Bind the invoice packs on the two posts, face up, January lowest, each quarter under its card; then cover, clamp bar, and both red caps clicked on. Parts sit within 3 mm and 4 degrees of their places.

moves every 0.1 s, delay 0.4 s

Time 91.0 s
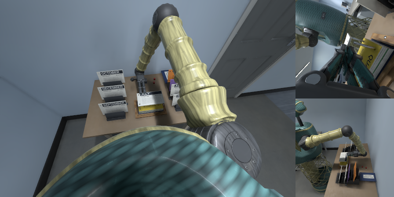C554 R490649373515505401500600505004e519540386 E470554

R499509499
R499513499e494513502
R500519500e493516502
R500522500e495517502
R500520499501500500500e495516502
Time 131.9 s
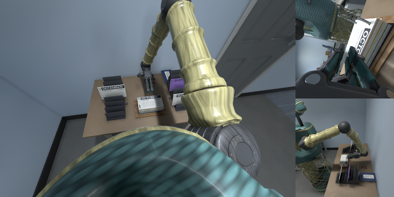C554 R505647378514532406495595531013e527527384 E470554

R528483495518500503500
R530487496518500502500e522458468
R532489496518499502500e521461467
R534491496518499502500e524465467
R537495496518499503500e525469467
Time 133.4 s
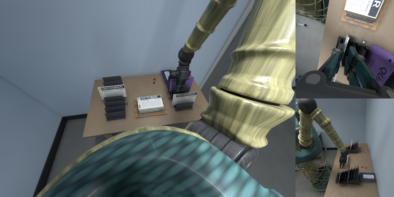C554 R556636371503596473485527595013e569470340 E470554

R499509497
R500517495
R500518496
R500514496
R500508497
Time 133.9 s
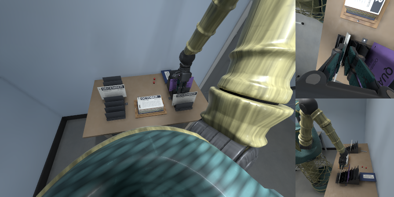C554 R559639370504597476485524596013e568470341 E470554

hold
hold
R500499500500500500487
hold
hold
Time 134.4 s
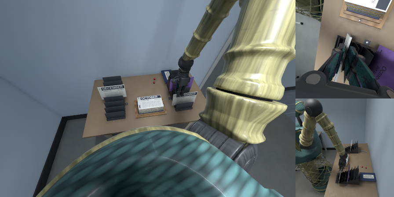C554 R559646368504597476485525596013e567475347 E470554

hold
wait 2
R498485503
R496469507
R491456509
R486450509
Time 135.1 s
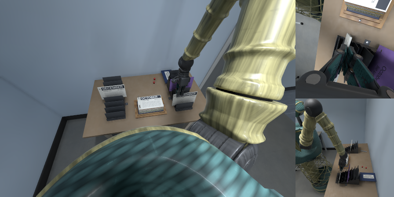C554 R559646368504597476485525596005e567475347 E470554

R480450509498499500500
R475456509494500499500
R469473506488500498500e482498503
R463490501483500498500
R461500500481500497500
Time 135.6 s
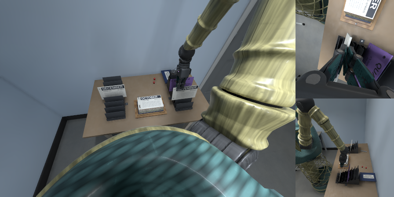C554 R555629372504597476485524596004e568465334 E470554

R463503499480500497500
R463503498480501498500
R462503498481501498500
R463503498481500497500
R463504498481500497500
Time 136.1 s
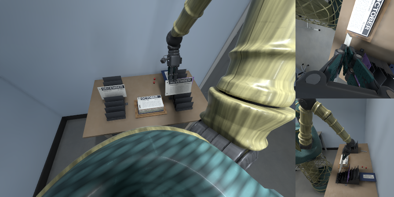C554 R538616374508589455486546588004e559465336 E470554

R465508498481501497500
R469512498481501497500
R472517498482500498500e473541532
R475522499484500498500e474542530
R477526498485501498500e477545528
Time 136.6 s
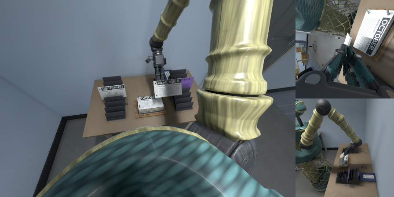C554 R518618373512567427490574566004e545480355 E470554

R480528498485501498500
R482529499486501498500
R482529499486501498500
R481530498486500498500
R482529498486500498500
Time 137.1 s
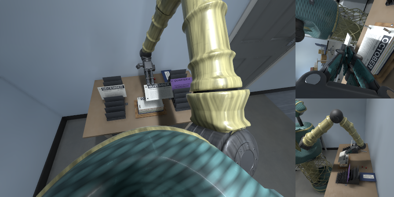C554 R503628373514540409494592540004e531502372 E470554

R485525498488501498500
R489519499491501498500
R493510499
hold
R500500499500500500500
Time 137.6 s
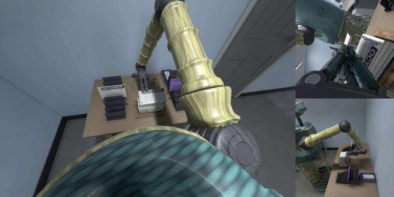C554 R493643373515514402498599513004e520530383 E470554

hold
hold
R500502500499500499500
R500504499
R500509499e495508501
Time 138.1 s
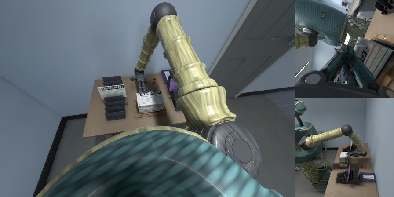C554 R490649373515505401499600505004e517539386 E470554

R500512499e494509501
R500514499501500500500
R500514499502500500500
R500508500
hold
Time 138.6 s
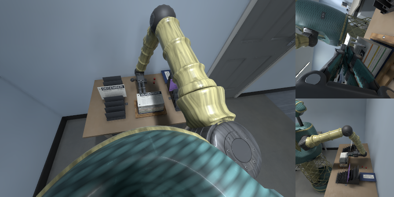C554 R490651373515504401500600504004e516542386 E470554

hold
hold
R500500499
hold
hold
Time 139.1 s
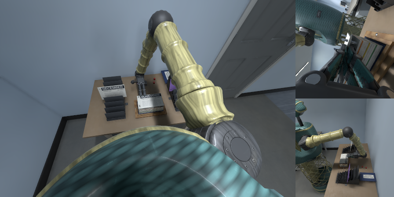C554 R490657373515506401500600506004e515545387 E470554

R499500499
hold
hold
hold
R500499499500500500510
R500499499500500500507
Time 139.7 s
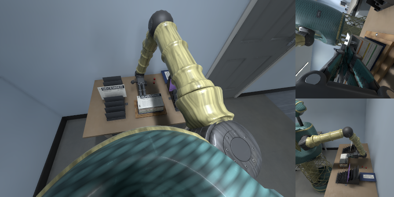C554 R490657372515506401500600506004e514546387 E470554

hold
R500500500
R504500505
R511499515
R512491519503500501500
R506478516508500501500
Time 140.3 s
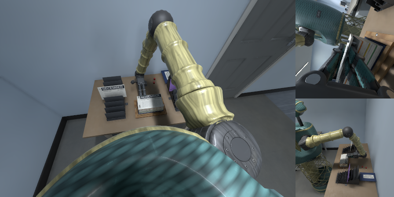C554 R490657372515506401500600506013e515545387 E470554

R496466510513500502500
R490459503516499503500e502442482
R486458501517499502500
R483460500517500502500
R480463500517500503500
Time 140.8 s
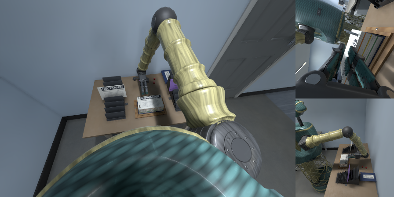C554 R494653379515512402499599512013e518541386 E470554

R477466500518500503500
R473471500518500503500
R469475499517500503500e488461470
R465480498517500503500
R461484498517500503500
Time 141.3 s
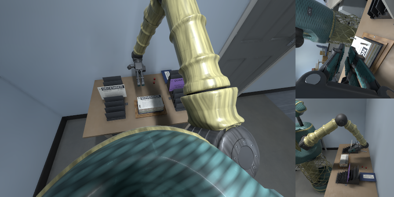C554 R486631380514542410494591542013e520509374 E470554

R457489498517500503500
R453494498517500503500
R450497498517500503500e468485472
R449500497516500503500
R449501497516500503500
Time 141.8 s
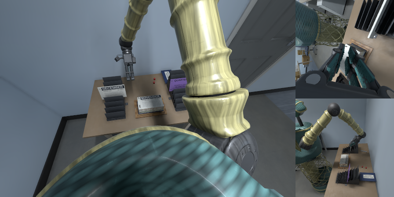C554 R468618380511570430489571569013e513489358 E470554

R449502497516500503500
R452505497516501503500
R456511495515501503500
R466517494511500502500e470505480
R483521494506500501500e479508490
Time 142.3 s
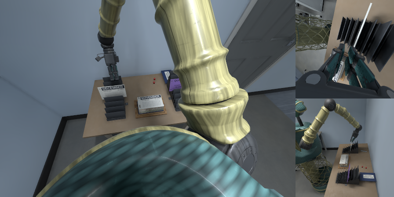C554 R444617379508587452486549586013e497482344 E470554

R495517496e490506499
R500507499e498502501
hold
hold
hold
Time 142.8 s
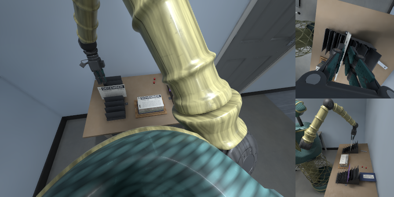C554 R422623377505597475485525596013e480482332 E470554

R500509498
R501518496
R501519496
R500515497
R500508498
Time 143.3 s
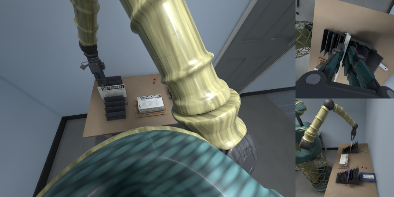C554 R421626376504597476485524596013e480483332 E470554

hold
hold
R500499499500500500487
hold
R500500500
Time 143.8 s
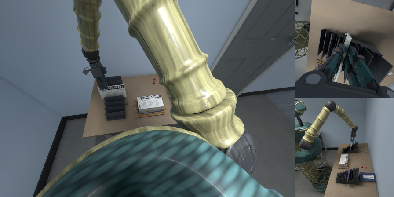C554 R421633374504597476485525596013e477487335 E470554

hold
hold
hold
R500487504
R502472507
R507460511
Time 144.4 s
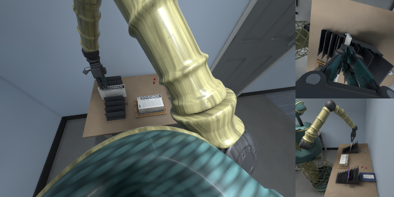C554 R421633374504597476485525596005e477487335 E470554

R512454513e519477488
R518454513499499500500e523478491
R524460511496499499500e527483499
R534474506490500498500e531492513
R543489502485500497500e532501524
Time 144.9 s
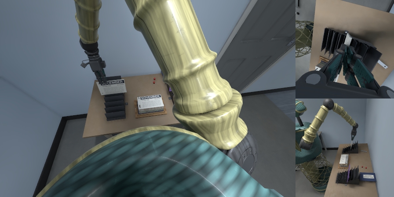C554 R423623377504597476485525596004e482482333 E470554

R547498500482500497500e532507530
R547501499481500497500e530510530
R547502497481500496500
R548502496482500496500
R547502497482500497500
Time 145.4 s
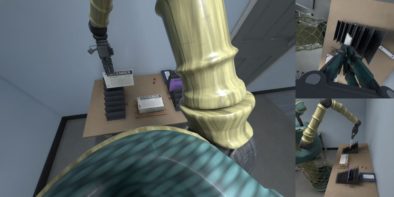C554 R441606382506592461485540591004e498474335 E470554

R545503498482500497500
R540508497482500496500
R533513496483499496500
R526519496484499497500
R521524495484500497500e501532526
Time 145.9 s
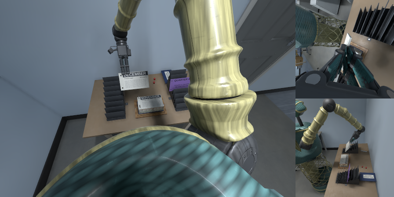C554 R464607380509575435488566574004e515480350 E470554

R516528494485500497500
R510531494486500498500
R507532494487500498500
R508533493487500498500
R507533494487500498500
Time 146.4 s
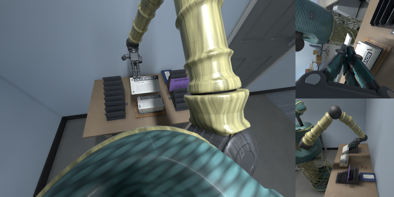C554 R482616378513548413493588548004e521494365 E470554

R507533494487500497500e492543519
R507533494488500497500e491544517
R506532493488501498500e494544515
R506527495489501499500
R505521496492500499500
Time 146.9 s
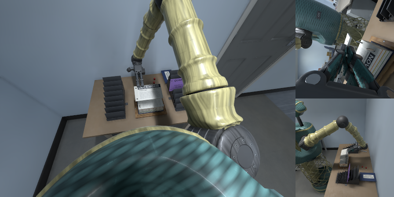C554 R487634375515524404496597524004e519516378 E470554

R502511497496500499500
hold
hold
hold
hold
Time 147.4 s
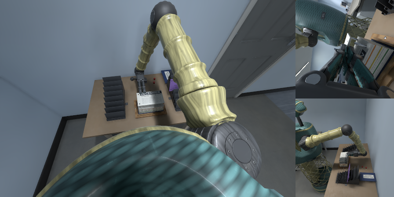C554 R490649372515505401499600505004e516538385 E470554

R500500500
R500499500
R500499501
hold
hold
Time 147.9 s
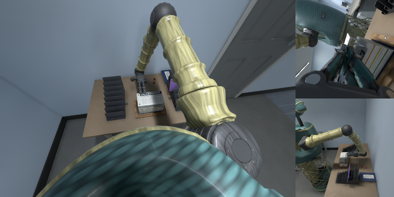C554 R490649372515505401500600505004e516539385 E470554

hold
R499502499
R499505498
R499509499499499499500
R500512500
R500512499501500500500
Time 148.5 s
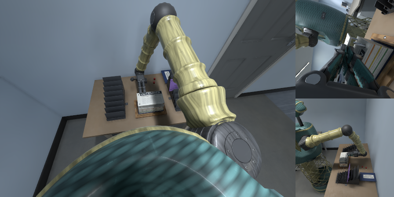C554 R490649373515505401500600505004e517539386 E470554

R500509499
R500504499502500500500
R500501500501500500500
hold
hold
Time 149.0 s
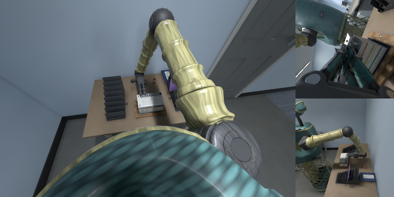C554 R490654372515505401500600505004e515544386 E470554

R500500499500500500510
R499500499500500500507
hold
hold
R501499502
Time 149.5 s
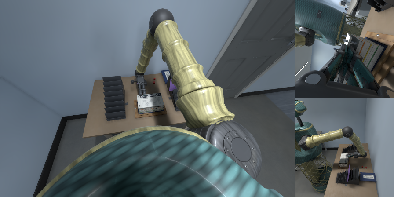C554 R490655372515506401500600506004e515544387 E470554

R508499510
R515497519501500500500
R520489521506500501500e512484499
R522480517511500502500
R521472511515500502500
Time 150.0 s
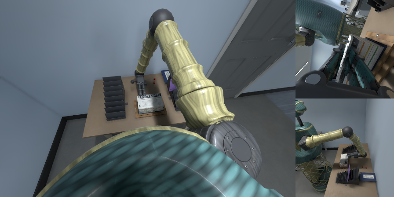C554 R490655373515506401500600506013e515544387 E470554

R520469507518500503500
R520469506518499503500
R520469507518499503500
R521470507518499503500e521446474
R522471507519500503500
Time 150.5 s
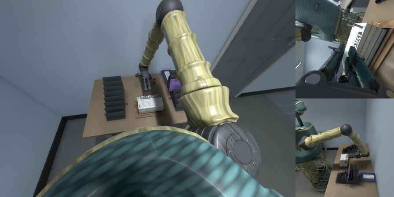C554 R500648382514521403498598521013e524532385 E470554

R523474508519500502500
R525477508518499502500
R528481509518499503500
R530484509518499503500
R533487509518500502500
